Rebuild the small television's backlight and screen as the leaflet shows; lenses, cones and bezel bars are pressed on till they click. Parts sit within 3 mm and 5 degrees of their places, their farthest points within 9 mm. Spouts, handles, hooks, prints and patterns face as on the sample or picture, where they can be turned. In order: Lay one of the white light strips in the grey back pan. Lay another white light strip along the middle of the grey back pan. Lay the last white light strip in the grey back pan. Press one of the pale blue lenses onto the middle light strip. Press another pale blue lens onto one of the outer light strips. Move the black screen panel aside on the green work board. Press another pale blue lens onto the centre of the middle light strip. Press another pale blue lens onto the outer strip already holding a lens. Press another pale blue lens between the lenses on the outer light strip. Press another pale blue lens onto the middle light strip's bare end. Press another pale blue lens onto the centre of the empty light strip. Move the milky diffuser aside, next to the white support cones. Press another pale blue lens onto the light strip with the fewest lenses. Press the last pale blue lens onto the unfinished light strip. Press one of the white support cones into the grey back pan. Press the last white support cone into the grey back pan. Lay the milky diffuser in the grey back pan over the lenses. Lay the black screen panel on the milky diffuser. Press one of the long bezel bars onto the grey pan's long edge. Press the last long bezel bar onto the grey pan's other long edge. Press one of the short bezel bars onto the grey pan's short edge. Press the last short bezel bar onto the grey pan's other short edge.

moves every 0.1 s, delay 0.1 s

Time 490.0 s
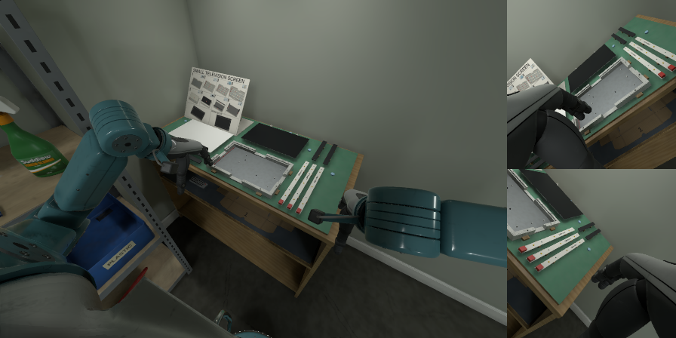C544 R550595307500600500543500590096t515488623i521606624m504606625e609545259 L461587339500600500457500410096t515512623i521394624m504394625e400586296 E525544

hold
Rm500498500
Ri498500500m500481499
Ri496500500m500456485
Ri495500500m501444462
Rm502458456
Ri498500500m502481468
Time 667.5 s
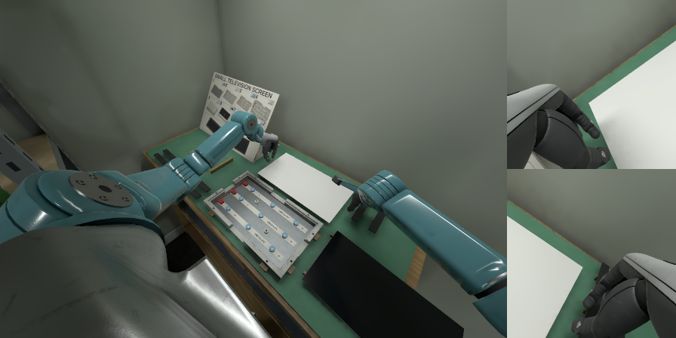C544 R580623344492599511575499566007t515529625i516559626m506544575e580565250 L518623404512599491434501425005t515469624i516441625m506457574e452585334 E545543

R498502504500500500500t500505500i500499500m500500499e494500504 L500502504t500497500i500501500m500500501
Rt500505499i500497499 Lt500496500i500502500m499500500
Rt501510497i501493497m500500498 L500500500t501491498i501506498m500500498
Rt500502500i500503500m500500501 Lt500499501i500497501m500500501
Lt500497499i500501499m501500500
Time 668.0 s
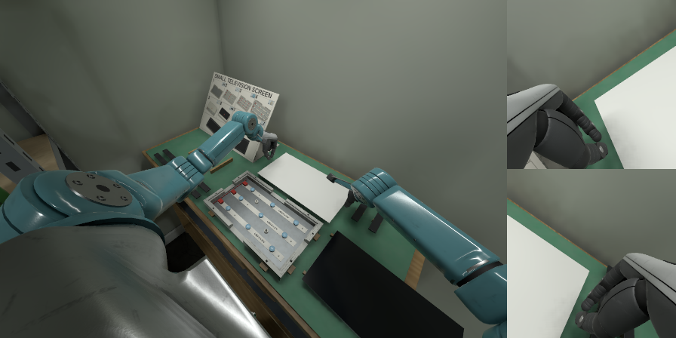C543 R579623345492599511575499566000t516538623i517552623m506544573e578565251 L518623405512599492435501424000t516462623i517448624m506457573e453585335 E545543

Ri499507502 Lt499503502i499494502m500500502
Li499496501e508506496
Le516511492
L500500500t500501500e520512490
Le521510491
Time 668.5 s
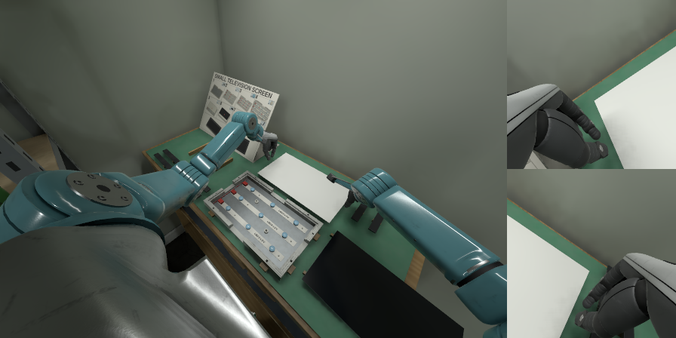C543 R579623345492599511575499566001t515535624i516559625m506544574e578565251 L518623405512599492435502424001t515465625i516441625m506456575e458589332 E545543

Le522508491
Le522507491
hold
hold
R500500500
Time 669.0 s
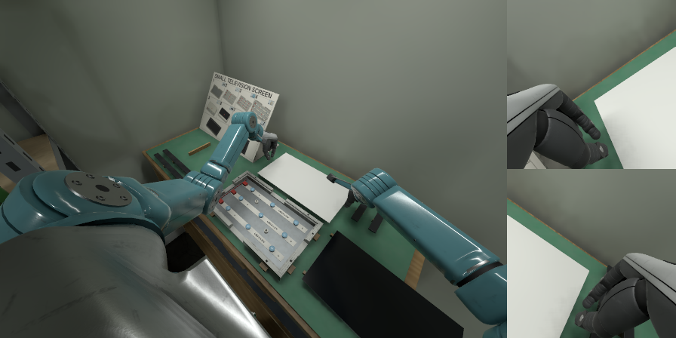C543 R579623345492599511575499566001t515535624i516559625m506544574e578565251 L518623405512599492435502424001t515465624i516441625m506456575e466591329 E545543

hold
hold
R499505499 L501505500
R499510498501501500500 L501510500500501500500
R499512498 L501513500
R500512499 L500512500
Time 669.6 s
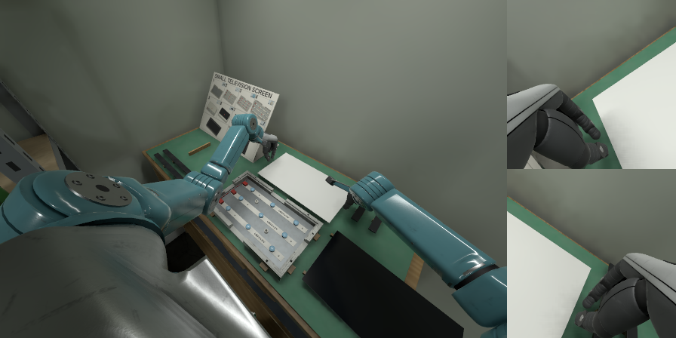C543 R579627344492599512576498565001t515535624i516559625m506544574e578567251 L518626405511599492434502425001t515465624i516441625m506456575e466592329 E545543

R500510500 L500510500
R500508501 L500508500
R499504501 L501504500
R498501501 L501502498
R497500502 L502500497
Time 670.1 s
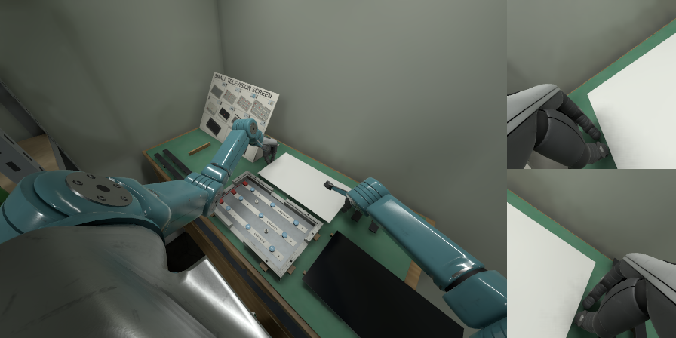C543 R579630345492599512576498565001t515535624i516559625m506544574e576568251 L518630405512599492434502425001t515465624i516441625m506456575e466592328 E545543

R496500503 L504500496
R496500504 L505500496
R496500504 L504500496e505503496
R496500504 L503500497
R496499503t503499500 Lt503500500
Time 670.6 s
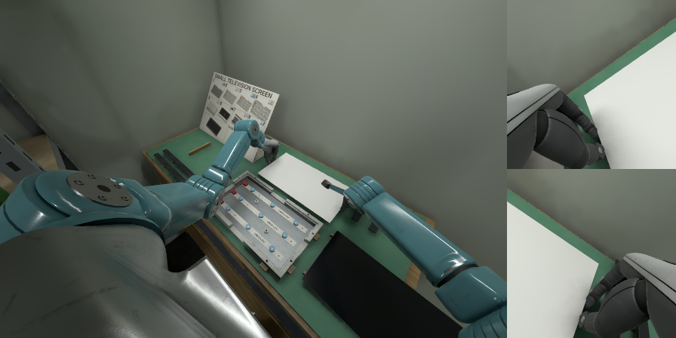C543 R578630346492599512576498565001t513535624i516559625m506544574e574568253 L519630404511599492435502424001t513465624i516441626m506456575e467594327 E545543

L503500498
Rt504499500 Lt504500500i500501500
Rt505499501
R496494502t504500501i500499500 L503495497t505500501
R495485501500499500500t503506499i501493498m500500498 L502485497
R488479496t504512496i502488496m500500497 L495480492t505500500
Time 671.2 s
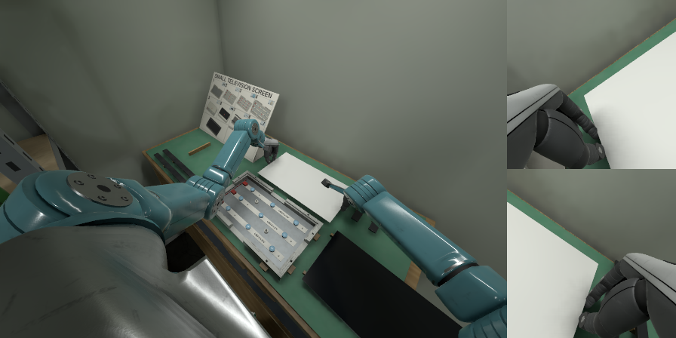C543 R578628345493599511576498565000t513536624i516559625m506544574e575567252 L519627404511599492435501424001t513465625i516441626m506456575e467593327 E545543

R478480488t504510497i502489497m500500497 L485482483t506500500i500501499
R467486479t503504499i501494499m500500497e517500490 L474488474
R457493471t502499501i500499500m500500497e514504489 L465494467i500501499
R452497467t502498501i500500499m500500497e508508490 L460499462t507500500
R451499466t502498501i500501500m500500497e503510493 L458501460i500501500
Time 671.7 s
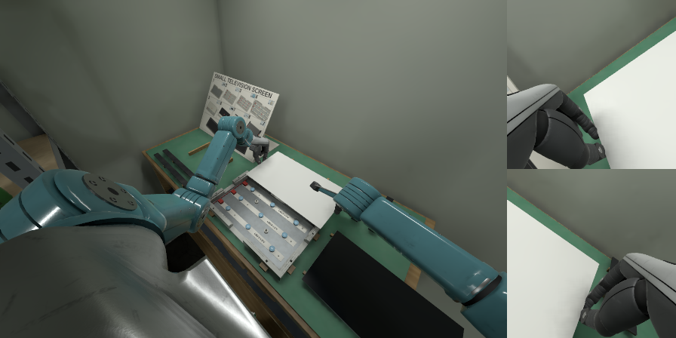C543 R562622333493599512576498565000t513540623i516555625m506544569e583568247 L504622391511599493435502424001t513465624i516441625m506456575e454602318 E545543

R451499466t502497501e499510496 L458501461t508500500
R451499466m500500501e495511497 L458501461
R453499467i500501500e491511500 L460501462499500500500t508500500
R456501470t502497501m500500503e489510501 L463502465t508500500
R466505478e488513500 L473506473t509500500
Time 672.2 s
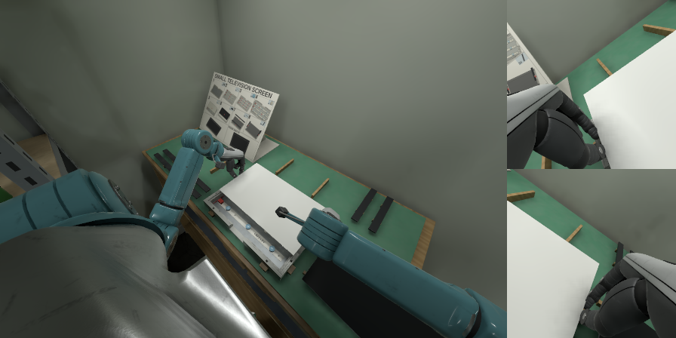C543 R540623315493599512576498565000t513539623i516558625m507544569e581574246 L481622373511599494435502424001t514466624i516441625m506456575e437608300 E545543

R479510488m500500502e488518496 L485511484
R489511496500499501500e491516494 L496512491
R494506500m500500501 L501507496
Rm500500501 L502502497t509499500
Rt503497501
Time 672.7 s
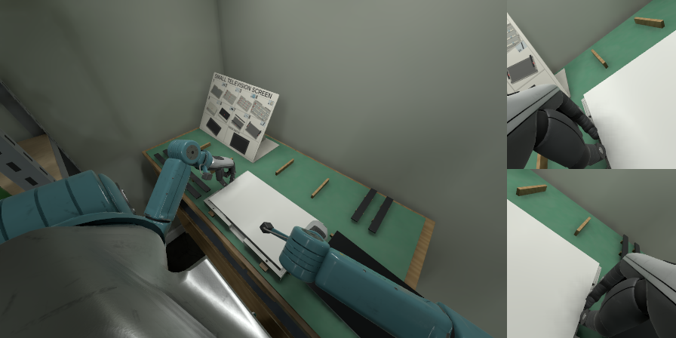C543 R535627311493599511576498565000t513539623i516558625m507544572e577580244 L477626369511599493435502424001t514466624i516442625m506456575e434609294 E545543

Lt510499500
hold
R495499502501499500500 L502502497499500499500t510499501i500500501
R495500502501499499500m500500501 L502504497500500498500
R495503501502499499500 L502506497
R495505501e494509497 L502507497500500498500
R494504501e493511496 L502506497t510498499i500500499
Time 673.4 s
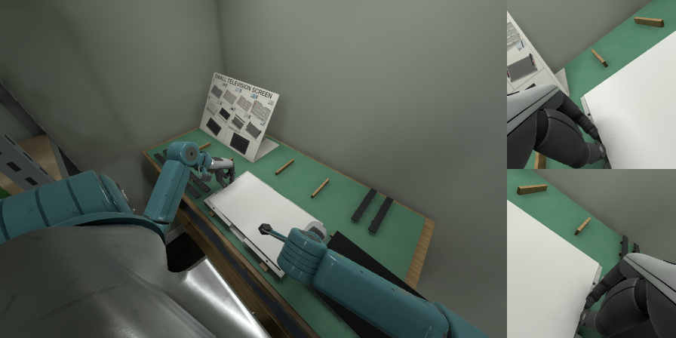C543 R535628311495599512576496565000t513539623i516558625m507544573e576581243 L476628369512599494435503424001t514466625i516441626m506456575e434610293 E545543

R495502501e494509497 L502504496
R495501501500499502500 L502503496498500501500
R495501501499499503500 L503502497t510499500
R496500502499500503500 L504501498498500501500
R497499503499500502500 L504501498498500501500
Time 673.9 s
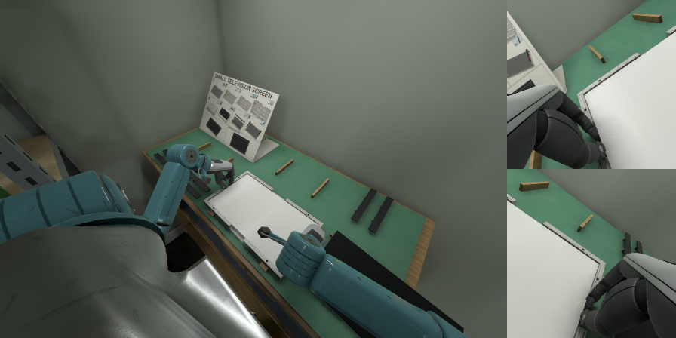C543 R534630310493599511576499565000t513539623i516559625m507544573e575584242 L476629368511599492435501424001t515465624i516441625m506456575e434609293 E545543

Lt511500500
R496499502
Lt511500499
hold
hold
R502500497 L498500503t511502500i500498500
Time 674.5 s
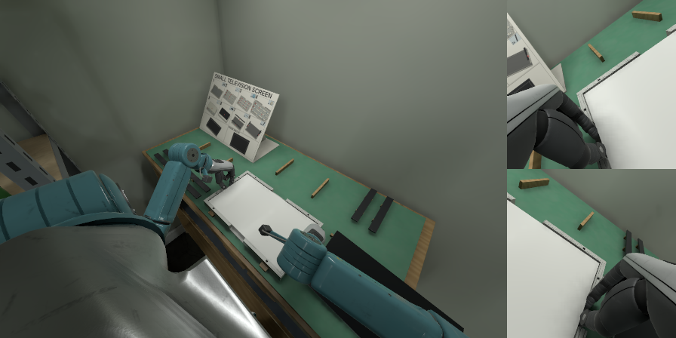C543 R535630310492599510576500565000t512538624i516559625m507544573e575584242 L476630369510599491435500424001t515465624i516441625m506456575e434609293 E545543

R507500492500500500500t503496501i500501500 L493499507500500500500
R507498493t502495500i500502500m500500501 L494497507t508502500
R504494497t500496500 L497493503t503501500
R502485499t500498500 L500485500t500501500
R504477497 L504477496t494500500
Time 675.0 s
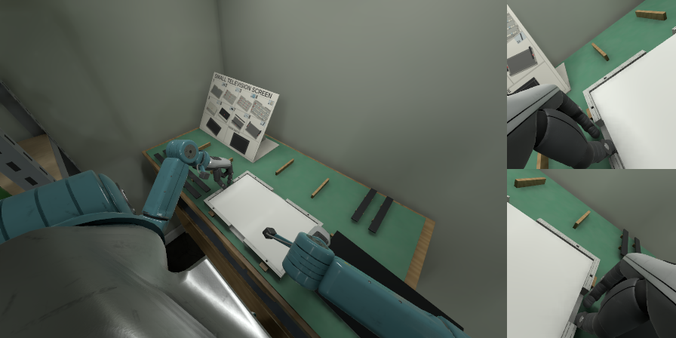C543 R537627308492599510576500565004t515533624i516560625m507544574e578584240 L474626371510599491435500424004t525467624i516439625m506456575e433608296 E545543

R518478484501500500500 L518478484501500500500t492500500
R533484471501500501500e537495473 L533484471501500501500t492500500e514508491
R544492462501500501500e544495461 L542491462501500501500e519511484
R546497460502500501500e543495452 L545497460501500501500e520510481
R546500459e540494445 L545500460501500501500e520509480
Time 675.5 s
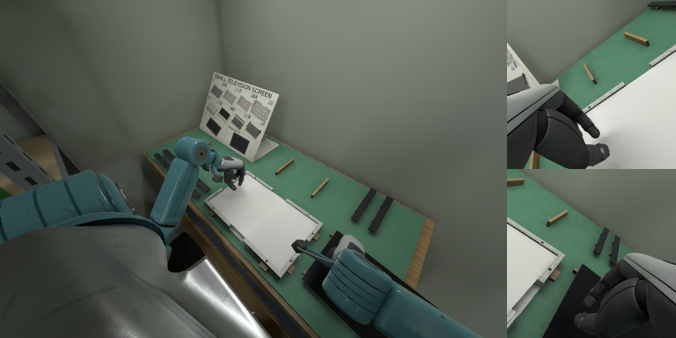C543 R556619291490599513576499565004t515533624i516560625m507544574e595581225 L493619354508599493435500424004t516467624i516439625m506456575e439611291 E545543

R546501459501500501500e536490440 L546500460501500501500e514506485
R546501459501500501500e531486436 L546500459501500501500e509504490
R546501459501500501500e526482433 L546500459501501500500e506502498
R546500459501500501500e520478430 L546500459501501500500e509502502
R547500459501500501500e512473428 L546500459501500501500e516502504
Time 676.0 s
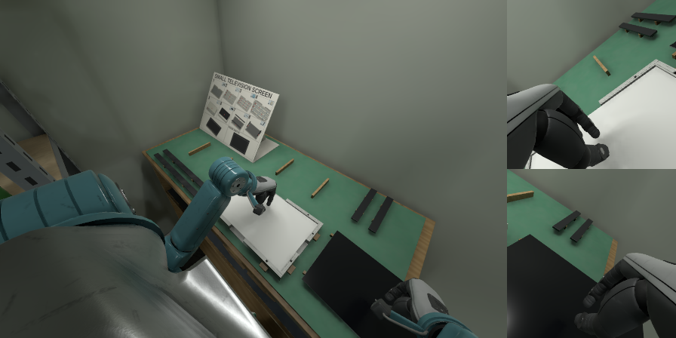C543 R578619272489598515576499565004t515533624i516560625m507544574e611573191 L515619335507600496435501424004t516467624i516439625m506456575e446613287 E545543

R547502459501500501500e505470429 L546500459501500501500e521501508
R546507459501500501500e498469433 L546501459501501500500e524500512
R542516463502500502500 L544504460501501500500e526500510
R537524467 L541506462501500501500e527498510
R527525476501500501500 L532508470e521497511
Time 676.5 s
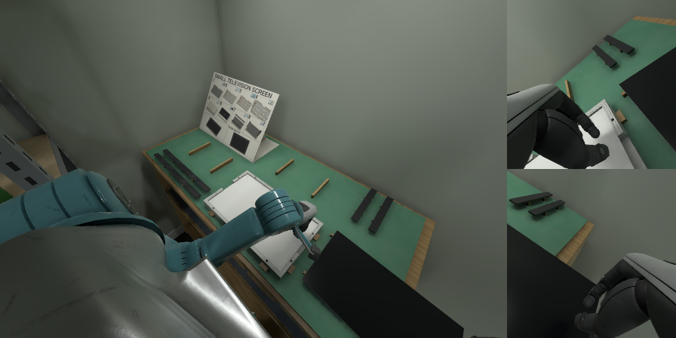C543 R602627251486597518576499565004t515533624i516560625m507544574e609559160 L540621312505600499435502424004t516467624i516439625m506456575e459613292 E545543

R517521485 L522509481e513497510
R507513494 L511506491500501500500e505499505
Le501499502
L500500499
R500500500
hold
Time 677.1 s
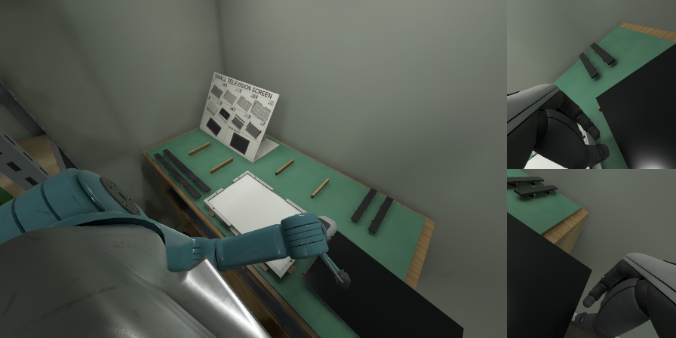C543 R605631248486597518575499566004t515533624i516560625m507544574e608558156 L544623309505600499435502424004t516467624i516439625m506456575e463612295 E545543

Le500502494
Le501504485
Le503505478
L500500500
hold
